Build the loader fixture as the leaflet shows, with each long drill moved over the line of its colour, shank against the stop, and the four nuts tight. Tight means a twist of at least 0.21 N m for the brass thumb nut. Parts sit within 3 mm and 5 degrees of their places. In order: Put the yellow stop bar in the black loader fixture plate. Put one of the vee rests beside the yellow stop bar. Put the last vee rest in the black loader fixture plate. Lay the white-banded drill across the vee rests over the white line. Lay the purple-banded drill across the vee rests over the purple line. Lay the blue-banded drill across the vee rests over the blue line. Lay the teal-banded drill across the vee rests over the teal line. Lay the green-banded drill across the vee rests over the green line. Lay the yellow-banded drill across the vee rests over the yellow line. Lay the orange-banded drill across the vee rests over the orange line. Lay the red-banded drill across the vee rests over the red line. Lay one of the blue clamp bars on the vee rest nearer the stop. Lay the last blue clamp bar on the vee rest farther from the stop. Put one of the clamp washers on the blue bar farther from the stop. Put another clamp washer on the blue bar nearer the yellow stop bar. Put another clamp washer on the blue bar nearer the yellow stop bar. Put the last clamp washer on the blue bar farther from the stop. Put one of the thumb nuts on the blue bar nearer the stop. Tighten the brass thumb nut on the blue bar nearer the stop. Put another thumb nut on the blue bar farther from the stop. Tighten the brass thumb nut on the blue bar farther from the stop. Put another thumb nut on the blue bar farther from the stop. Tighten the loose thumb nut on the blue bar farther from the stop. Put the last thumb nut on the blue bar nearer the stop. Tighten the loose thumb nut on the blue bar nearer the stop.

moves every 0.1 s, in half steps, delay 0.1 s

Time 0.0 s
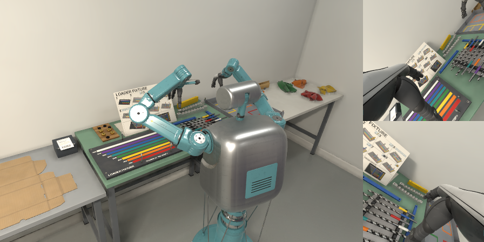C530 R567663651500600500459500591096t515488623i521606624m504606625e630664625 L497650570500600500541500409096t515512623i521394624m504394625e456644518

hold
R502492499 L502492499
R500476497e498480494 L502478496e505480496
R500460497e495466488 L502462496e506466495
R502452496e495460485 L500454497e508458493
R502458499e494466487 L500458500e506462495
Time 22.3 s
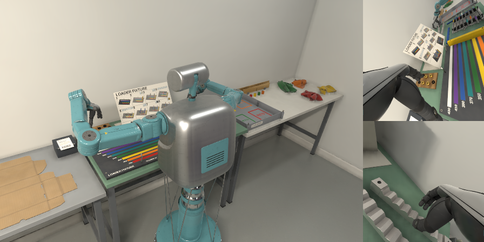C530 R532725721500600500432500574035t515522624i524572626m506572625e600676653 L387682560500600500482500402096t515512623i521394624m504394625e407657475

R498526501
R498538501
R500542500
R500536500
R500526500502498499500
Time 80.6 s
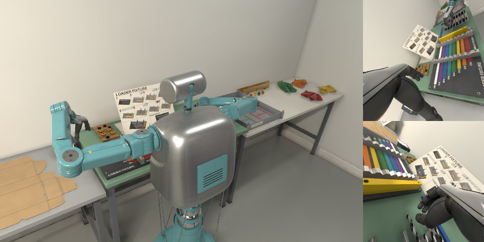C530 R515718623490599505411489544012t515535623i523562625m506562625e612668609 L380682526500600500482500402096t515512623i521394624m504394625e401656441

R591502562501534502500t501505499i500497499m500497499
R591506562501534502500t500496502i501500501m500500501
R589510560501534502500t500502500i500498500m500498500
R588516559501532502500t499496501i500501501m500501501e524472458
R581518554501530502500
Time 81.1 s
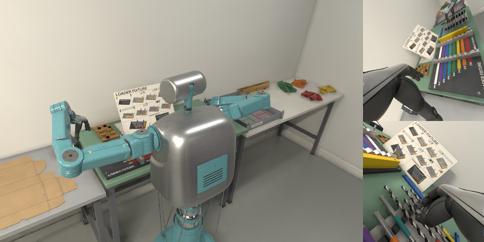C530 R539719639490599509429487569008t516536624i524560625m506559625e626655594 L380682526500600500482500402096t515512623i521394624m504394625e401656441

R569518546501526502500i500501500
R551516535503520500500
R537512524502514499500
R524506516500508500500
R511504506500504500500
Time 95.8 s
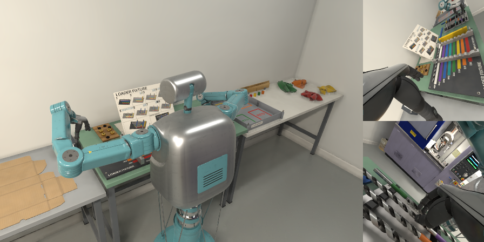C530 R565726631508599488557485419012t515533624i523561626m506561626e599662619 L380682526500600500482500402096t515512623i521394624m504394625e401656441

R498524501
R500522500
R500518500
Ri500496500
Ri500494500
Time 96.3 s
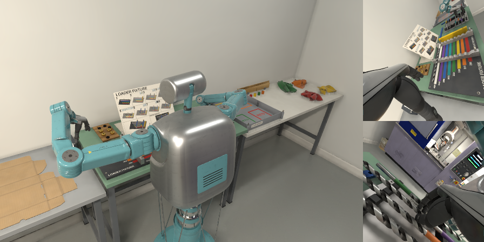C530 R565730631508599488557485419010t516535624i523561626m506558625e598663619 L380682526500600500482500402096t515512623i521394624m504394625e401656441

R502516499i500494500
Rt500501500i500497499m501500500
Rt500509497i499494497m500497499
Rt501516494i498491495m500494497
Rt501518494i498490496m499493497
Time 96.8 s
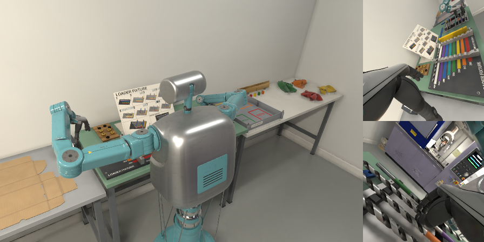C530 R565730631508599487557485419008t516535624i524558626m506558624e598663619 L380682526500600500482500402096t515512623i521394624m504394625e401656441

hold
R502502499t501517494
R502482499
R502452499e515478493
R500420500e509450495
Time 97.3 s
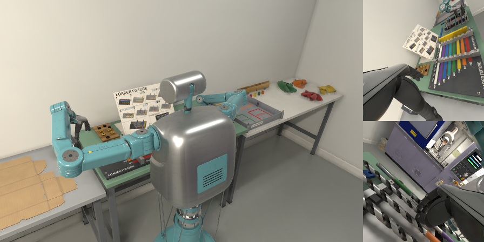C530 R565730631509599487557485419007t516536624i524557625m506558624e598663619 L380682526500600500482500402096t515512623i521394624m504394625e401656441

R496406501501504502500e506432495
R492408499500510500500e498426494 Le500502500
R484426500499520498500e493442495
R474446501499530498500e489464499
R469468501500538500500
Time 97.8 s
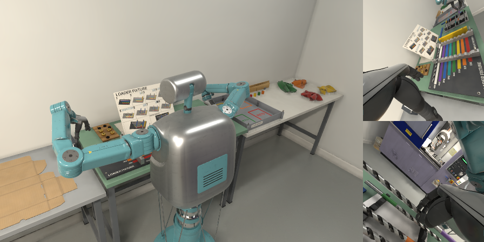C530 R564709631507599488551486415007t515536624i524557625m506558624e599648618 L380682526500600500482500402096t515512623i521394624m504394625e401656441

R469482501500540500500
R469488501500540500500
R467494499500540500500
R467496499500540500500
R467498499498540501500
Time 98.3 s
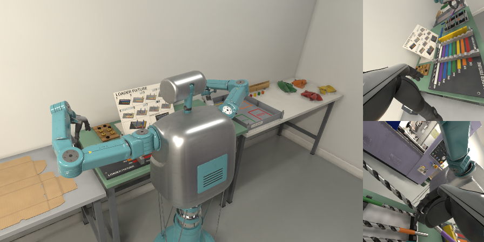C530 R555704631503599486518486403007t515536624i524557625m506558624e598647618 L381682526500600500482500402096t515512623i521394624m504394625e401657441

R469498501498540501500
R469498501500540500500
R469500498500540500500
R469500498500540500500e517518496
R467498499498540501500
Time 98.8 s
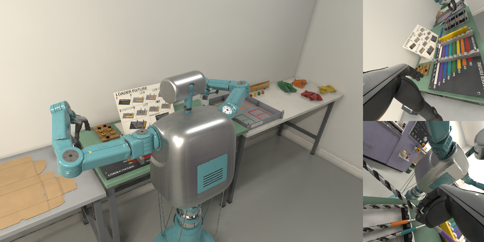C530 R547704631498599485482485403007t515536624i524557625m506558624e600648617 L380682526500600500482500402096t515512623i521394624m504394625e401657441

R467498499498540501500
R466498498501540502500t502517494m500492497
R465498496501538502500
R465498496498538501500
R464498495498540501500
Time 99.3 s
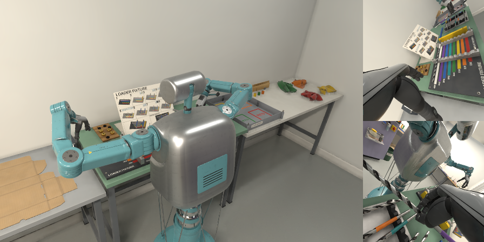C530 R538704630492599487449485415007t515536624i524557625m506558624e604651615 L380682526500600500482500402096t515512623i521394624m504394625e401657442

R461498494501540502500
R459496493501540502500
R457498490498540501500
R454498487498540501500
R450498485501540502500e509498495
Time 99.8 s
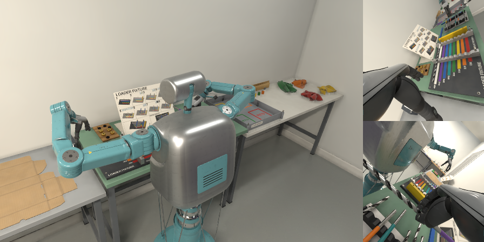C530 R527704629488599490422484439007t515536624i524557625m506558625e608653613 L380682526500600500482500402096t515512623i521394624m504394625e401657442

R446498483501540502500e505494496
R439500479501540502500e494490500
R431500472500540500500e487490509
R420498463500538503500t503517494m499492496
R412498457500536503500
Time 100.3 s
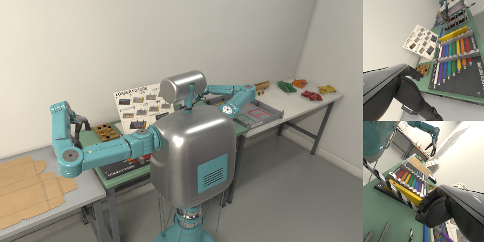C530 R512704624485599495406484471006t515536624i524557625m506558625e607651613 L381682526500600500482500402096t515512623i521394624m504394625e401656441

R410496454501536502500e438466532
R411498452501534502500e425476536
R413498454500530503500e418488537
R410500454500532503500e404504538 Le502498499
R402498450503536503500
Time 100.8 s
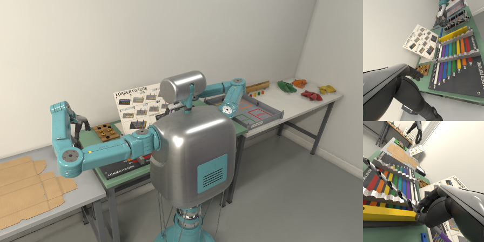C530 R489704613484599500401484501006t516536624i524557625m505557624e591645621 L380682526500600500482500402096t515512623i521394624m504394625e401657441

R395498448503538503500
R392496448501540504500
R395500448501540504500e341508500
R400506452503540503500e344508484
R408514458503540503500e351510468
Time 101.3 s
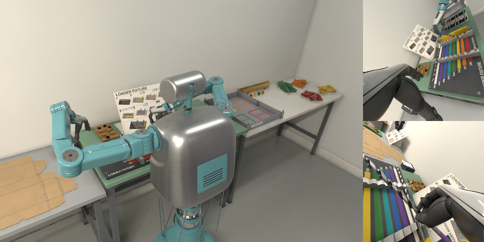C530 R463704600483598505407482533006t516536624i524557625m505557624e556647627 L380682526500600500482500402096t515512623i521394624m504394625e401656441

R416522464503542503500e363520457
R424530470504542502500e380524453
R431536475504540502500t501517494m500492496e393528447
R438540477503540500500
R443540480501538502500e418548442
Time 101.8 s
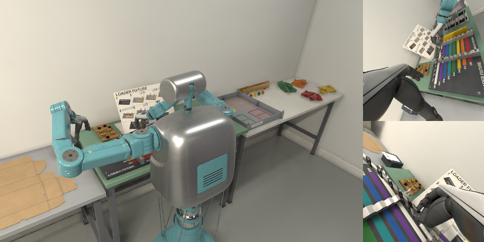C530 R442711591485598512425481564006t516536624i524557625m505557624e522652616 L380682526500600500482500402096t515512623i521394624m504394625e401656441

R452534484501532502500e437558449
R464526489503524500500e455556457
R481514493503514500500e475536474
hold
R500498500501502502500
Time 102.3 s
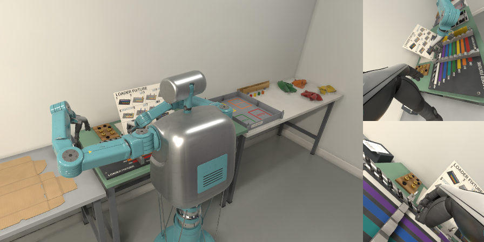C530 R431719587489598516443480580006t516535624i524557625m506557624e508664605 L380682526500600500482500402096t515512623i521394624m504394625e401656441

hold
hold
R500514503e503522500
R501528504e506542500
R504534505e508546501
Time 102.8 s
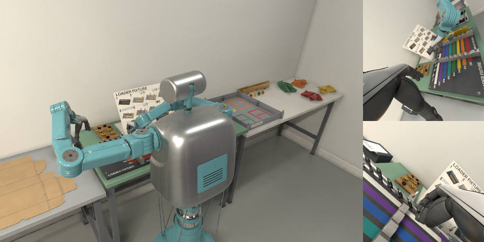C530 R431720587488598517444480580006t516535624i524557625m506557624e508666604 L380682526500600500482500402096t515512623i521394624m504394625e401656441

R505528503500502500500e507534499
R507520505e507526502
R507514505e508522503
R507506505e510520505
R508500503e510516505
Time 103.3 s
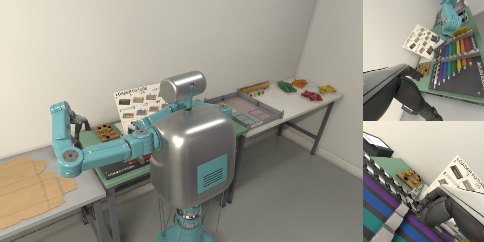C530 R432727589488598517445480581006t516535624i524557625m506557624e510675605 L380682526500600500482500402096t515512623i521394624m504394625e401656441

hold
hold
hold
R500502500t500509497i499496498m500496498
Rt500499500i500499500m500499500e503510497
Ri500501500m500501500
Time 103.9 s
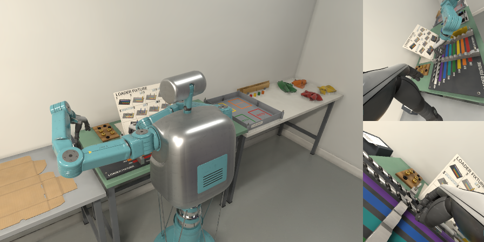C530 R433727589488598517445480581006t516535624i524557625m506557624e511677605 L380682526500600500482500402096t515512623i521394624m504394625e401657441

Rt500498500i500502500m500502500
hold
hold
hold
Re503512500
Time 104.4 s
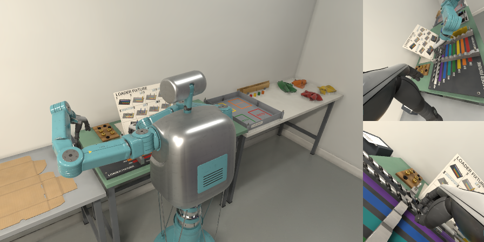C530 R433727589488598517445480581011t516533624i524559625m506559624e511678605 L380682526500600500482500402096t515512623i521394624m504394625e401656441

R503488500
R508466503
R527452519i500501500e521470527
R561458540499500498500i500502500m500501500e552468551
R585468556m500501501e578474565
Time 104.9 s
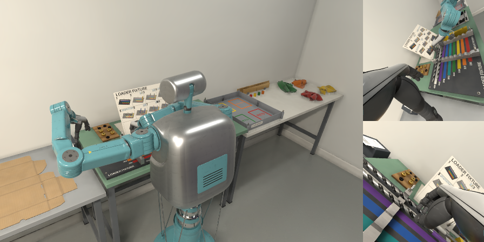C530 R437720592488598517445480581012t516533624i524560625m506559624e513677608 L380682526500600500482500402096t515512623i521394624m504394625e401656441

R596478562m500502501e593486565
R597486564499500498500e602490557
R600494564e611490549
R600498564499500498500e616490540
R599500562497500497500e621490530
